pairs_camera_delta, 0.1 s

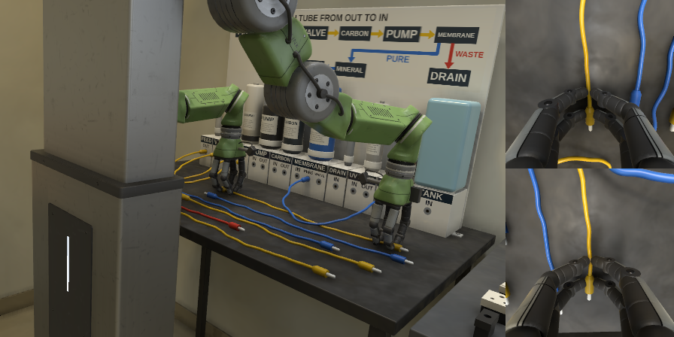R 294 159 976, -11 97 23, 66 -10 74, 1, tips 18 -7 148, 18 10 148, -18 11 146, -18 -13 145. L -73 58 1280, -7 98 20, -64 11 -76, 1, tips 18 7 147, 18 -10 147, -18 -11 145, -18 12 145. Base. Camera 351, 9 -97 -21

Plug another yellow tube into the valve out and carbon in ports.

R: position x=-2 y=-36 z=+0 rotation rx=+0.0 ry=-2.6 rz=-0.6 grip=-1 thumb thumb_x=+0 thumb_y=+28 thumb_z=-17 index index_x=+0 index_y=-38 index_z=-25 middle middle_x=+0 middle_y=-34 middle_z=-21 ring ring_x=+0 ring_y=+32 ring_z=-19 | L: position x=+5 y=-39 z=-6 rotation rx=-0.3 ry=+3.0 rz=+0.7 grip=-1 thumb thumb_x=+0 thumb_y=-27 thumb_z=-17 index index_x=+0 index_y=+37 index_z=-24 middle middle_x=+0 middle_y=+33 middle_z=-19 ring ring_x=+0 ring_y=-32 ring_z=-19 | base forward=+0 left=+0 turn_left=+0.0
